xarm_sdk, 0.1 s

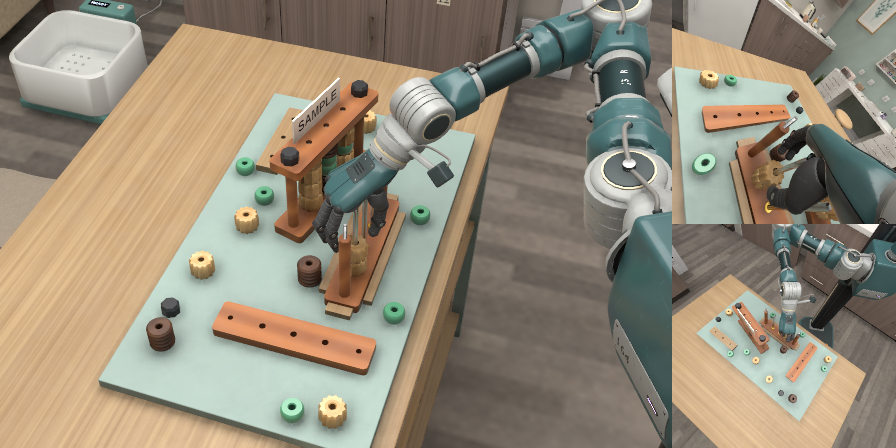R 350 -375 113, 0 0 -100, 98 18 0, 47, tips 15 16 124, 24 78 126, 6 77 126, -10 41 65, -22 40 58. Base. Camera 553 494 1064, -14 -68 -72, -98 20 0
arm.set_servo_cartesian([349.6, -375.0, 113.0, 179.9, 0.3, 100.3])
arm.set_gripper_position(414)
arm.move_thumb(15.3, 15.8, 124.5)
arm.move_index(23.9, 77.8, 125.8)
arm.move_middle(6.0, 77.2, 125.7)
arm.move_ring(-9.8, 40.6, 64.9)
arm.move_little(-21.7, 39.7, 57.7)
base.move(0.0, 0.0, 0.0)

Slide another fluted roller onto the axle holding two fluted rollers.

arm.set_servo_cartesian([349.2, -375.0, 120.9, 179.9, 0.3, 100.3])
arm.set_gripper_position(413)
arm.move_thumb(15.3, 15.6, 124.5)
arm.move_index(23.9, 78.0, 125.7)
arm.move_middle(6.0, 77.3, 125.7)
arm.move_ring(-9.9, 40.6, 65.4)
arm.move_little(-21.8, 39.7, 59.5)
base.move(-0.1, -0.2, 0.0)
